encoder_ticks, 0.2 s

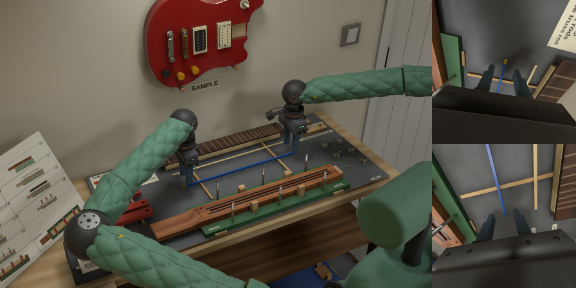R joints 123 37 -122 99 -66 76 -38, 799 -184 68, 0 0 -100, 100 0 0, 40. L joints 105 45 -97 99 101 -92 144, 800 218 67, 0 0 -100, 100 0 0, 40. Torso joints 485. Base. Camera -478 721 1150, 74 -35 -57, -44 -90 -1
3450,2473,659,3176,1299,2917,1611,40,3248,2561,942,3179,3197,1005,3683,40,485,0,0,2048

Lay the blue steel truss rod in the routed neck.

3448,2473,658,3176,1298,2916,1612,40,3246,2561,942,3179,3196,1006,3683,40,485,0,0,2048
